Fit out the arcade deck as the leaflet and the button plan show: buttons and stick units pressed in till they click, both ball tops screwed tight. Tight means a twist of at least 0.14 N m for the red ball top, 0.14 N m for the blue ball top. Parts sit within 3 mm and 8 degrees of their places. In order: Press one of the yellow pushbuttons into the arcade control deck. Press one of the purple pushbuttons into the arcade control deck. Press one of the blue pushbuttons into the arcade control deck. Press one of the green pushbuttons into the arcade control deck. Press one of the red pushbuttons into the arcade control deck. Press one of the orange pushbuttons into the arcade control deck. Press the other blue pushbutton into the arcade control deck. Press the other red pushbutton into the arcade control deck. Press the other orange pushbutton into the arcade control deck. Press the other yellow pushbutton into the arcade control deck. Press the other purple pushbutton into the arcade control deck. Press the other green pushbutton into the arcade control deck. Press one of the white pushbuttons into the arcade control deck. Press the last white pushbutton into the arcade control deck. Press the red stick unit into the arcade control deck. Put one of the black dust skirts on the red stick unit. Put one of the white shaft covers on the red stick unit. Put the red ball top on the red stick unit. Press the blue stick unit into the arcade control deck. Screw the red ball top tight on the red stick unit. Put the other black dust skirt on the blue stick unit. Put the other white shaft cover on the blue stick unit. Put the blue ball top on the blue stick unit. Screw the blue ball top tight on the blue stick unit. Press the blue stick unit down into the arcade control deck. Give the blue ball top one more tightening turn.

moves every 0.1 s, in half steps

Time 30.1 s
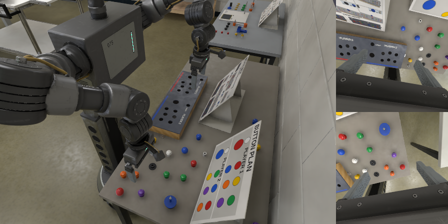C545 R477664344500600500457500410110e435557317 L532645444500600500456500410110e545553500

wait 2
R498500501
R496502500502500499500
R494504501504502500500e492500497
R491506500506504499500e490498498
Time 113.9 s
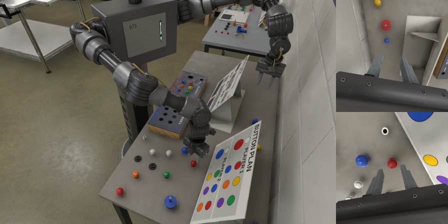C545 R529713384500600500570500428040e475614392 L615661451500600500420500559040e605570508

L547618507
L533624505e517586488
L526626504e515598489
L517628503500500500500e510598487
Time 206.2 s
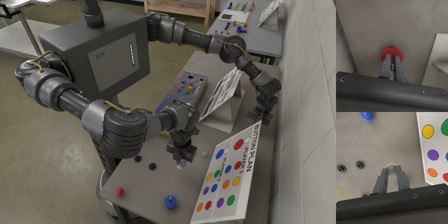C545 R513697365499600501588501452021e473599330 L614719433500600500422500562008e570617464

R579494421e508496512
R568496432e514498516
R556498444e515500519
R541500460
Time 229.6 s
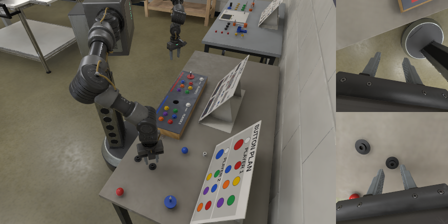C545 R478717382500600500597500523038e435604384 L508702591500600500418500443052e512608646

R500534504
R501544502
R503538501
R500530500
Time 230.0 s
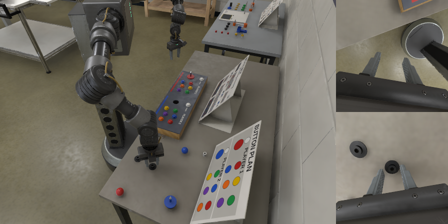C545 R479724382500600500597500523038e441605384 L509702591500600500417500444052e512608646

R498520501e512510503 L500500500
R498512501e505508502
Re501504502
hold
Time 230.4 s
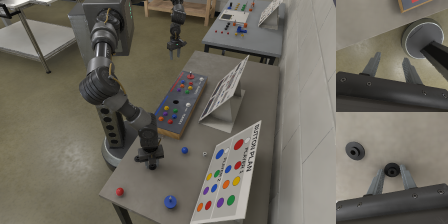C545 R478727382500600500597500523038e443606385 L509702591500600500417500444052e512608646

R500500500
hold
R500500500500500500462
hold
hold
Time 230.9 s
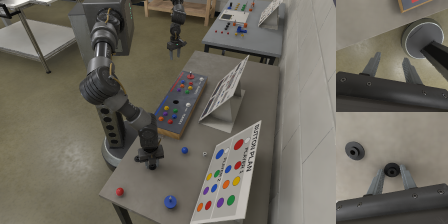C545 R479727382500600500597500523033e443606385 L509702591500600500417500444052e512608646

hold
hold
hold
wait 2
R505480506
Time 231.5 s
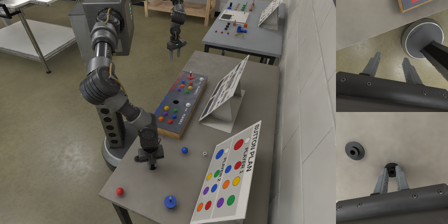C545 R479727382500600500597500523018e443606385 L509702591500600500417500444052e512608646

R514460516
R537442538
R556438561
R574438577
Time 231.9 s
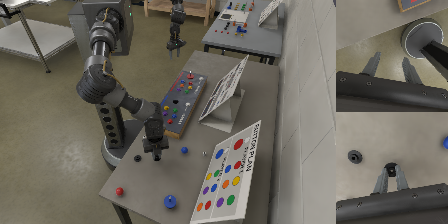C545 R486716390501600500597499523018e441604384 L508702591500600500417500444052e512608646

R581446584
R587452586
R587454588
R586456589
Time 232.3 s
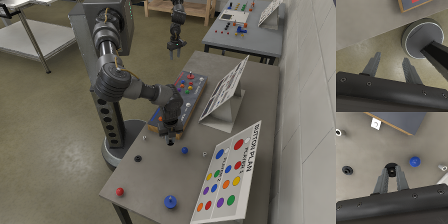C545 R502707406500600500597500523018e453604386 L509702591500600500417500444052e512608646

R586458589
R585460591
R583460592
R581462598e603484550
